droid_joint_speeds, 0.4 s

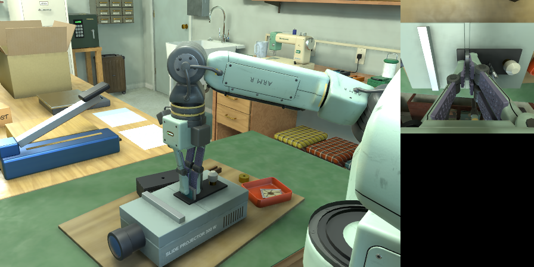R joints 81 108 -69 113 -65 101 44, 607 -140 113, 0 0 -100, -10 -99 0, 5. Torso joints 585. Base. Camera 173 327 471, 61 -71 -36, -75 -66 2

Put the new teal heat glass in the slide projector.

[0.00, 0.00, 0.00, 0.00, 0.00, 0.00, 0.00, 0.84, 0.000, 0.000, 0.000, 0.000]
